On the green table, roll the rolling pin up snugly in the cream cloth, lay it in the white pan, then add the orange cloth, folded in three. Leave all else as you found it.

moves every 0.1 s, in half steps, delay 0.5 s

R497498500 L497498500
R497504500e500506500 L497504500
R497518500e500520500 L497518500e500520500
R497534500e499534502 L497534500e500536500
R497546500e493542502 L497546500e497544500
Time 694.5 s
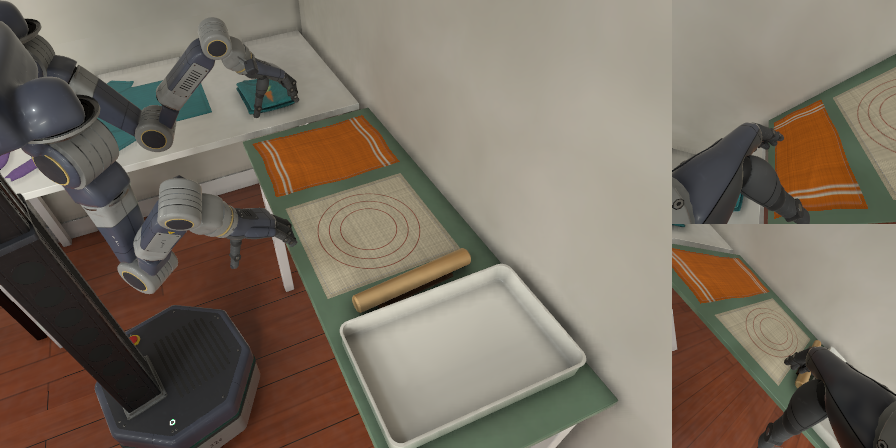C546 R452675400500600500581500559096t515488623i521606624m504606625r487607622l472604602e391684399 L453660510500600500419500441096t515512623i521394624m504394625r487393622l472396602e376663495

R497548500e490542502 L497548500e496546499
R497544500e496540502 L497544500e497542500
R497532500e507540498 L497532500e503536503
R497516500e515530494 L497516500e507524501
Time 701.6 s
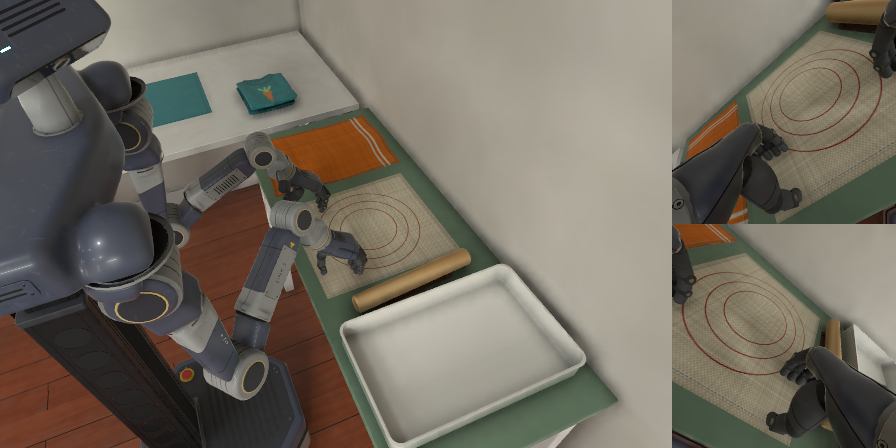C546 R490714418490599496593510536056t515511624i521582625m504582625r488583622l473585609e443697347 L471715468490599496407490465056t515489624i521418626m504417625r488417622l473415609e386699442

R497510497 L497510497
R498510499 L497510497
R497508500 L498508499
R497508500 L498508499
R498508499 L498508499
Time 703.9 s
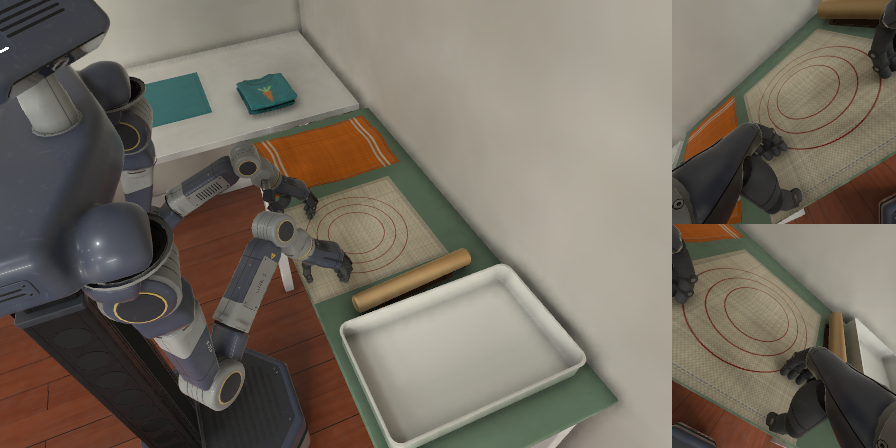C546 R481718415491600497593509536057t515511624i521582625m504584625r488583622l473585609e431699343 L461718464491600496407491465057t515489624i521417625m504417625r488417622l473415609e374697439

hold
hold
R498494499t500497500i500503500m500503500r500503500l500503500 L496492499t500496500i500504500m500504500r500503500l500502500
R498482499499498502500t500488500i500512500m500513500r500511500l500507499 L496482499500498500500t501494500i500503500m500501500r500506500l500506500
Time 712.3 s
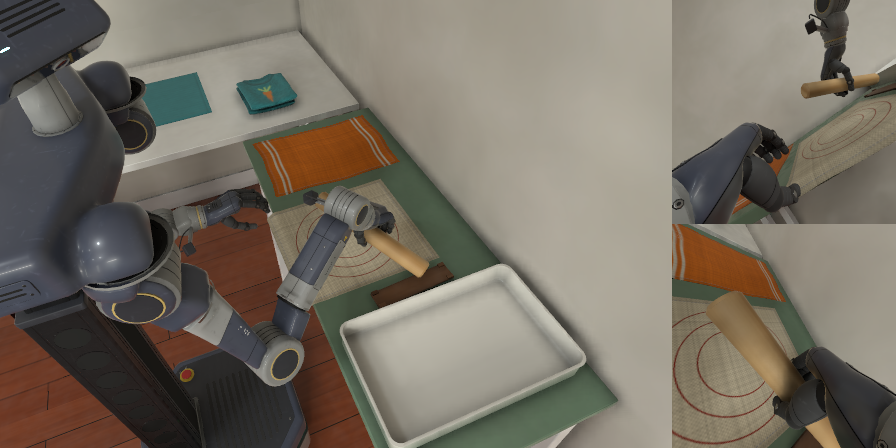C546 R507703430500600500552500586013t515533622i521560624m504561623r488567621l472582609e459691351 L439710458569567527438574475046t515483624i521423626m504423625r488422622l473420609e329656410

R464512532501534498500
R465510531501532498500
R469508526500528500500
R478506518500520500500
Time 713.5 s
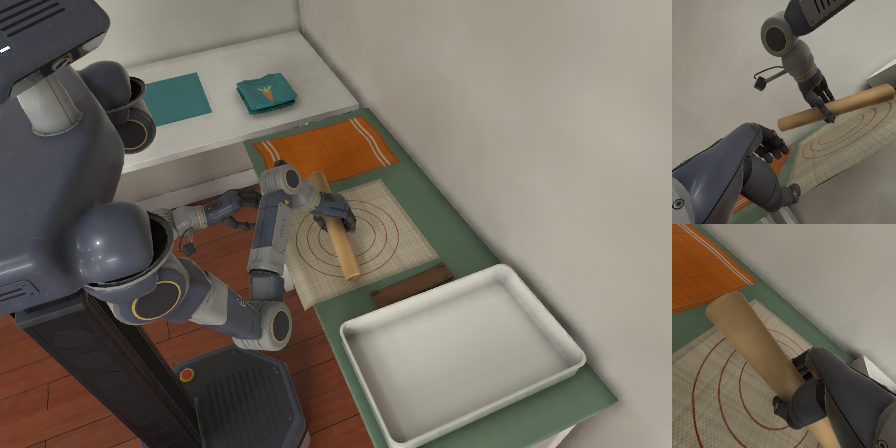C546 R487711447500600500592500539013t515533622i521560624m504561624r488567621l472581609e454690365 L439710458569567527438574475046t515483624i521423626m504423625r488422622l473420609e329656410

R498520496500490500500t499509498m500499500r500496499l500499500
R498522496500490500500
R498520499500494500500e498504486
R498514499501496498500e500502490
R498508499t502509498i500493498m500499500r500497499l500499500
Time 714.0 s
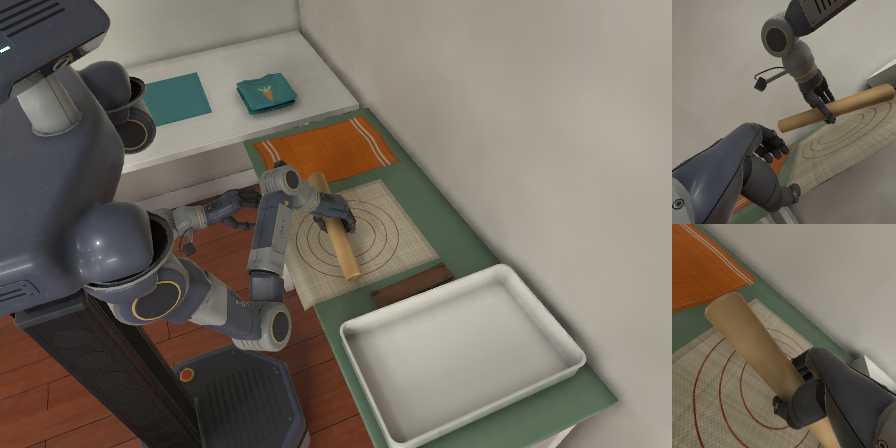C546 R487711447500600500592500539013t515533622i521560624m504561624r488566621l472581609e454691364 L439710458569567527438574475046t515483624i521423626m504423625r488422622l473420609e329656410

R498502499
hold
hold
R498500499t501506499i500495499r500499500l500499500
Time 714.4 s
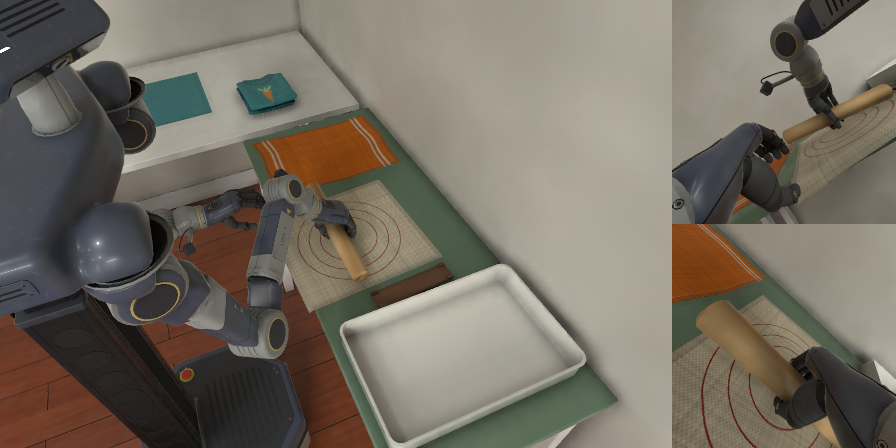C546 R487716447500600500589500545011t514534622i521560624m504560624r487564620l472580609e452692361 L439710458569567527438574475046t515483624i521423626m504423625r488422622l473420609e329656410

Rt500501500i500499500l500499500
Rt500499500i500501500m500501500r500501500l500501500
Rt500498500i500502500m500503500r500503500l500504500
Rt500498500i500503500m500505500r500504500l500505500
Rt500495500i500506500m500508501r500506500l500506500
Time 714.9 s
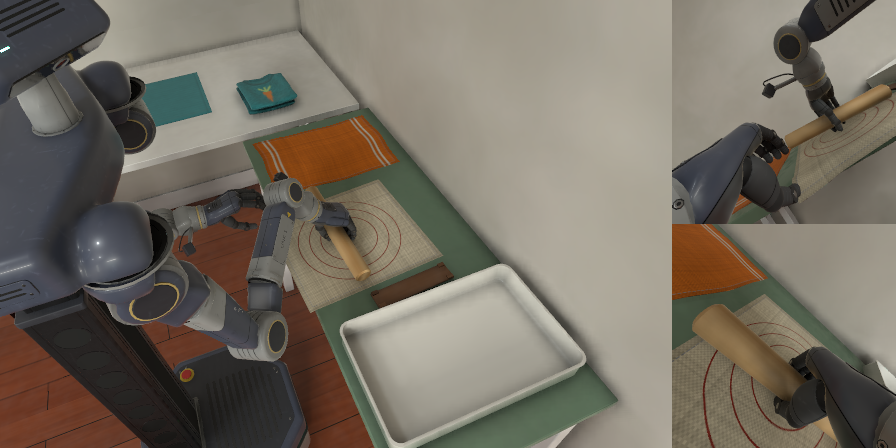C546 R487718447501600500589499546010t514534622i521560624m504559624r487563620l472579609e452692360 L439710458569567527438574475046t515483624i521423626m504423625r488422622l473420609e329656410

Rt501483501i500516500m500516501r500515500l500511498
Rt501480501i499519500m500518501r500516500l500508499
Rt502481500i499517500m500516500l501503500
Rt501494500i499505500m500506500r500502501l501497501
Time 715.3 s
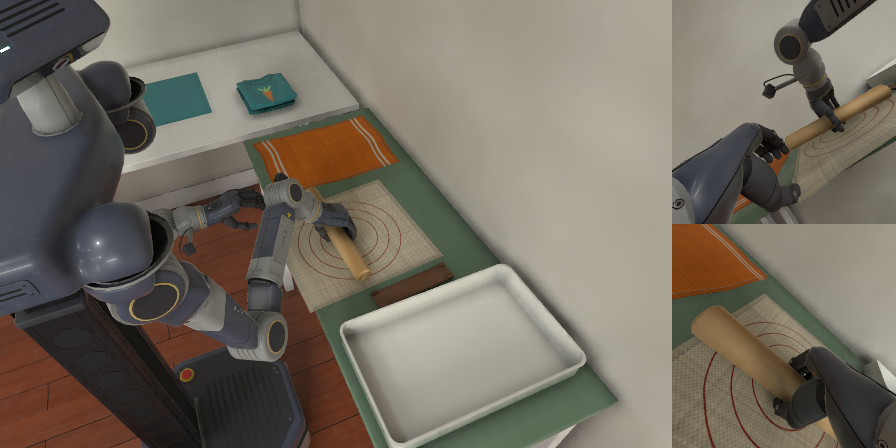C546 R487718447501600500589499546015t514531623i521563625m504560624r487565620l472580609e452692360 L439710458569567527438574475046t515483624i521423626m504423625r488422622l473420609e329656410

Rt500502500i500497500m500499500r500498501l501495501
Rt500505500l500494500
Rt500504500l499497500
Rr500499500l500497500
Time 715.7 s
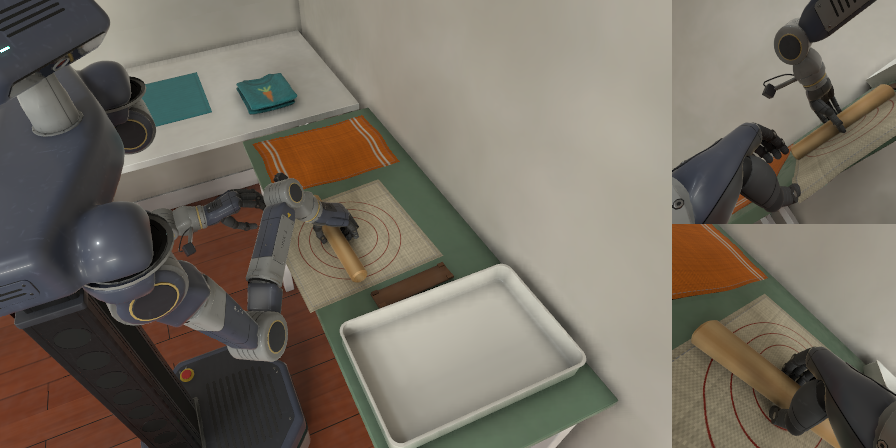C546 R487718447501600500589499546046t514516624i521578625m504576625r487580621l472592608e452692360 L439710458569567527438574475046t515483624i521423626m504423625r488422622l473420609e329656410

R498496499l500498500
R498486499500502500500
R497472497503506497500
R497458495503510493500
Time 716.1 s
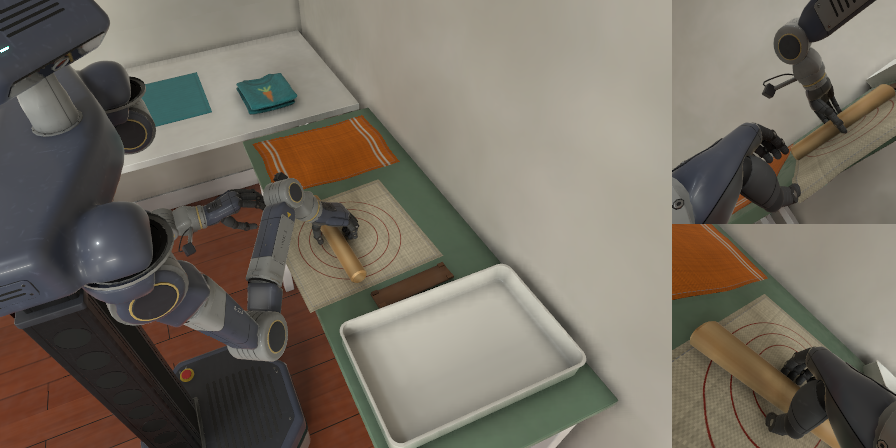C546 R487718447501600500589499546055t515511624i521581625m504581625r487582622l473587609e452692360 L439710458569567527438574475046t515483624i521423626m504423625r488422622l473420609e329656410

R491452485503512490500
R478460470505510484500
R466476452509506479500
R456494434511502473500
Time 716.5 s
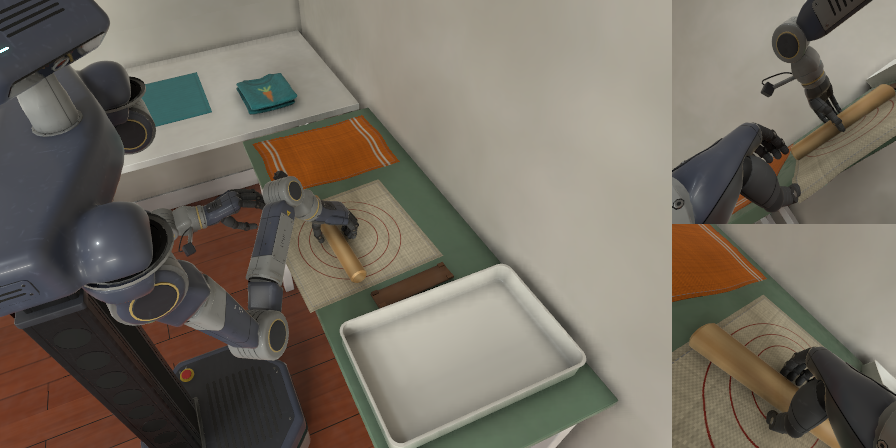C546 R487716447501600500590499545053t515513624i521581625m504581625r487581622l472583609e452692361 L439710458569567527438574475046t515483624i521423626m504423625r488422622l473420609e329656410

R451504424512500469500
R449508423512500469500
R449508426511500470500e345492399
R449508426509502469500e351468395
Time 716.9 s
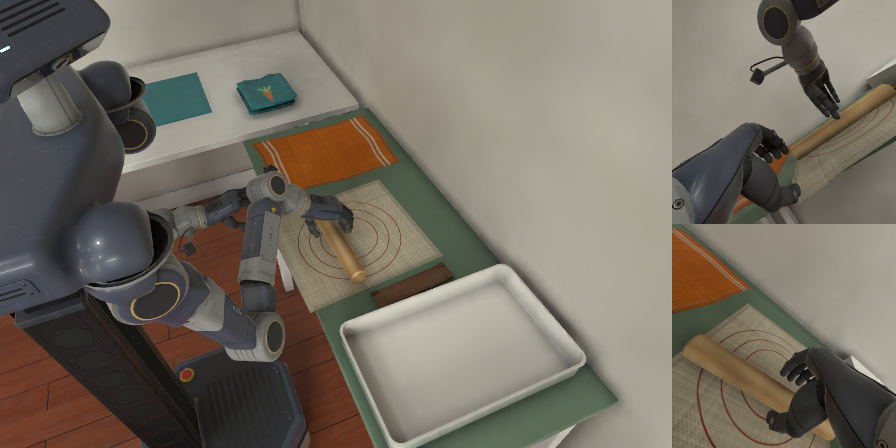C546 R484707442511599504592488537053t515513624i521581625m504581625r487581622l472583609e451693360 L439710458569567527438574475046t515483624i521423626m504423625r488422622l473420609e329656410

R450512421511502468500e371446389
R451514424511500468500e406434391 L500502500501500498500
R453520431511498468500e447438403 L500508497503500497500
R462532449511498468500 L500520497503500493500
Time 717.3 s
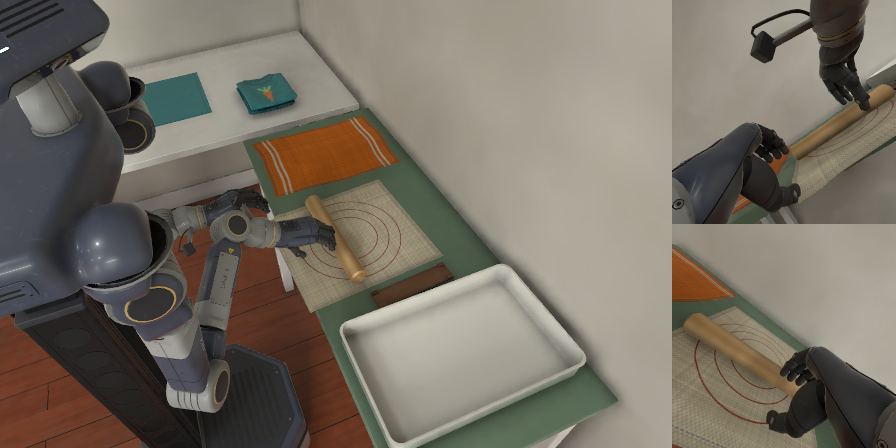C546 R475708426533594514587465534053t515513624i521581625m504580625r487581622l472583609e426699341 L438710458569567527438574475046t515483624i521423626m504423625r488422622l473420609e329656410

R472542467512500466500 L498532499504500488500
R483550483514500467500 L497542500505500484500
R489554494512500469500 L498548499508500481500
R494552498510500472500 L502548501507500482500
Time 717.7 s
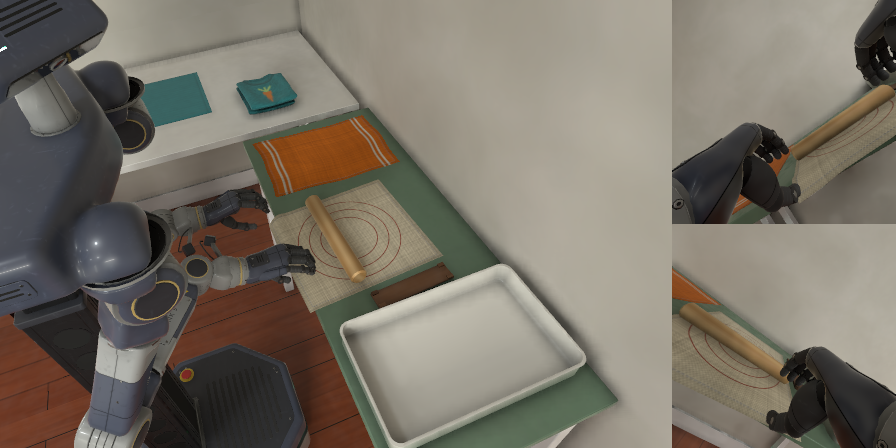C546 R465709410554582521576442530053t515513624i521581625m504580625r487581622l472583609e399688317 L438710458570566527439575475046t515483624i521423626m504423625r488422622l473420609e329656410

R500544500510500475500 L506542502505500484500
R511532506507500482500 L515530504504500488500
R522518510503500490500 L525516507502500494500
R530506511 L531506512
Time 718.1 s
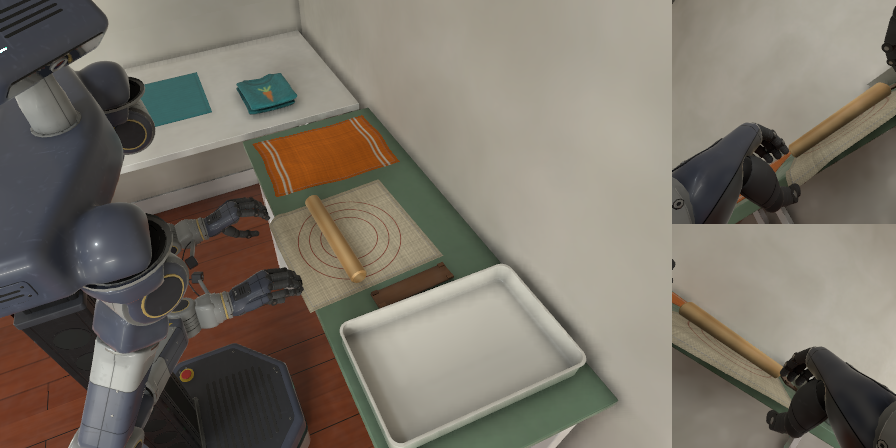C546 R461716404570565528561424524053t515513624i521581625m504580625r487581622l472583609e401684307 L438716458575559529445581478046t515483624i521423626m504423625r488422622l473420609e332661410

R532500511 L531500512
R525498510 L524498509
R516500505 L516500505
R506500502 L507500503
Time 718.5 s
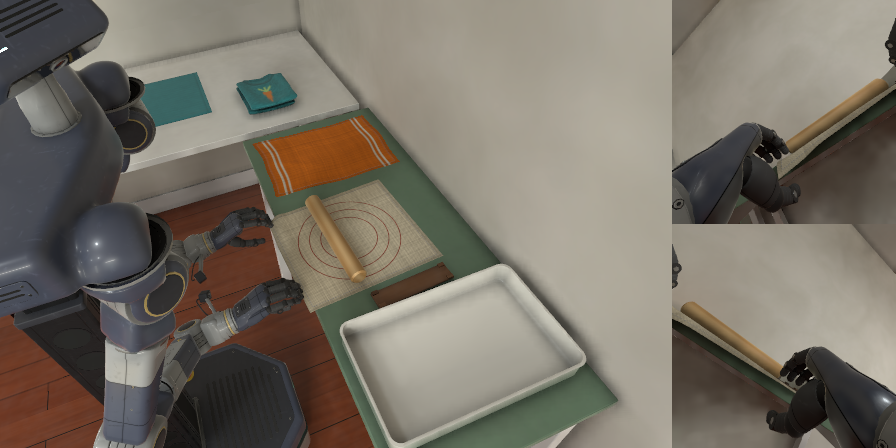C546 R462725405582548533544412518053t515513624i521581625m504580625r487581622l472583609e407689313 L440725458582547532456588482046t515483624i521423626m504423625r488422622l473420609e339671413

hold
hold
hold
hold
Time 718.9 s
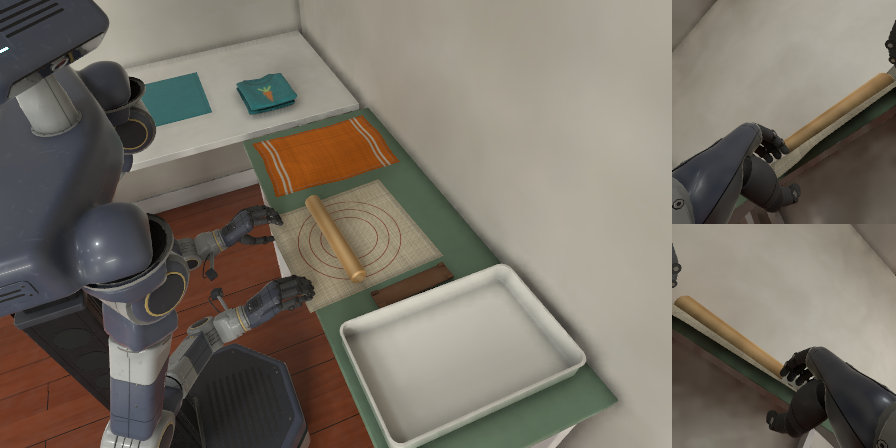C546 R468726407582547533544412518053t515513624i521581625m504580625r487581622l472583609e409691315 L446726461582547532456588482046t515483624i521423626m504423625r488422622l473420609e342676414

R500500500
L500500500
R502502501
hold
R500500500
hold
Rt500504500i500496500m500496500r500496500l500495500 Lt500496500i500505500m500504500r500504500l500503500
R501496496500498500500t500505500i500495500m500495500r500495500l500494500 L501498496500498500500t500495500m500505500r500505500l500504500
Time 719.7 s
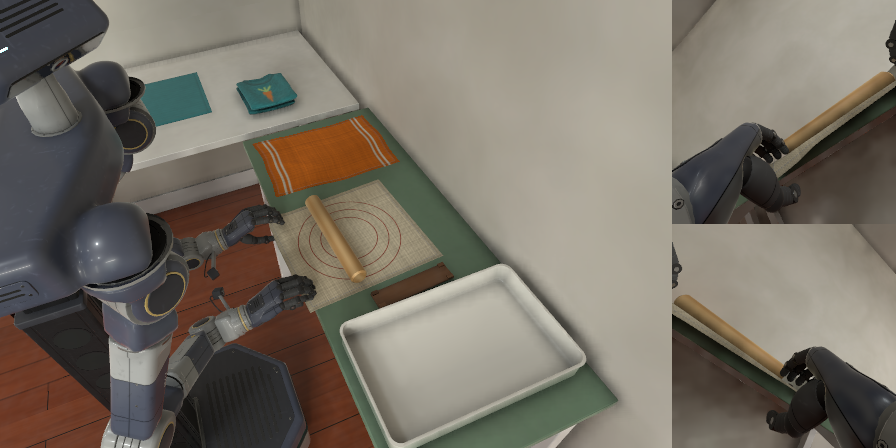C546 R469726407582547533544412518053t515513624i521581625m504580625r487581622l472583609e409691316 L447726461582547532456588482046t515483624i521423626m504423625r488422622l473420609e342676415

R503494490500496500500m500495500r500495500l500494500 L503496490500496500500i500506500m500505500r500505500l500504500
R506492487500496500500t500504500i500496500m500495500r500495500l500494500 L503494487500496500500t500496500i500506500m500505500r500505500l500504500
R507492485500496500500t500503500i500496500m500495500r500495500l500495500 L501494486500496500500t500497500i500506500m500505500r500505500l500504500
R506492487500494500500t500503500i500496500m500495500r500495500l500495500 L503494484500496500500t500497501i500507500m500505500r500505500l500504500
R504490488t500503500i500496500m500495500r500495500l500495500 L503494487500496500500t499497500i500507499m500506499r500505500l500505500
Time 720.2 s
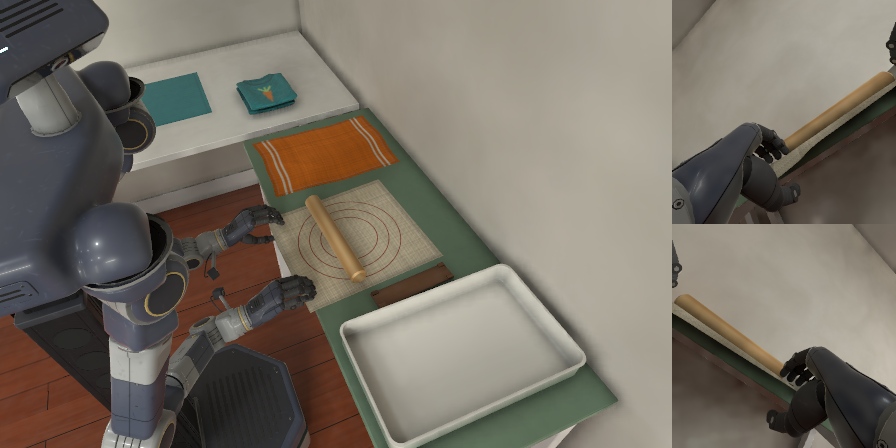C546 R469726407582547533544412518049t515515624i521579625m504578625r487579622l472580609e409691316 L447726461582547532456588482042t515482624i521425626m504425625r488424622l472422609e342676415

R502490491500498500500t500504500i500496500m500495500r500495500l500495500 L499494492500496500500t499496500i500508499m500506500r500505500l500505500
R500492497i500496500m500495500r500495500l500495500 L497494495t500494500i500507500m500505500r500505500l500505500
R498492499t500504500i500496500m500495500r500495500l500495500 L497494497t500495500i500506500m500505500r500505500l500506500
R498492499t499504500i500496500m500495500r500495500l500495500 L497494497t500495500i500507500m500505500r500505500l500506500
